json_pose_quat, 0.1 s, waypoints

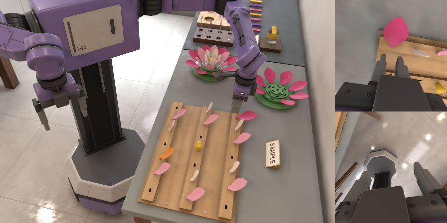R 421 -212 234, 0 0 -100, 0 -100 0, 94. L 503 354 69, -4 -5 -100, 71 -70 0, 23. Base. Camera 1067 -276 840, -61 37 -70, 51 86 1
{"right": {"position": [0.421, -0.212, 0.234], "rotation": [0.000, -1.000, 0.000, 0.000], "gripper": 0.094}, "left": {"position": [0.503, 0.354, 0.069], "rotation": [0.014, 0.922, 0.386, -0.030], "gripper": 0.023}, "base": [0.000, 0.000, 0.000]}

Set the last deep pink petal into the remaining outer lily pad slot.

{"left": {"position": [0.503, 0.354, 0.048], "rotation": [0.014, 0.922, 0.386, -0.029]}}
